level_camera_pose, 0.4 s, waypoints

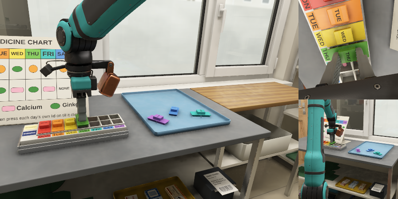R -187 265 582, 0 100 0, -38 0 93, 29. Camera 331, 2 34 94, 100 -5 0
R453566396500600500462500593029

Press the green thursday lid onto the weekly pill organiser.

R454570396500600500462500593020
